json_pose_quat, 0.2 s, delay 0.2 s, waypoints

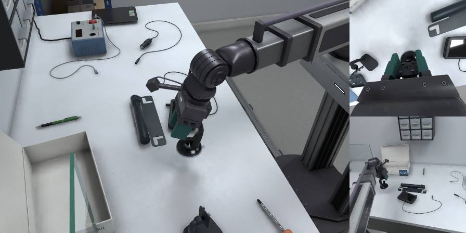R 621 148 145, 36 -6 -93, -16 -99 0, 35. Camera 767 732 709, -17 -73 -66, -97 23 0
{"arm": {"position": [0.621, 0.148, 0.145], "rotation": [0.015, 0.980, -0.079, 0.183], "gripper": 0.035}}

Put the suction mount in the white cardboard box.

{"arm": {"position": [0.621, 0.148, 0.171], "rotation": [0.014, 0.981, -0.079, 0.175], "gripper": 0.000}}
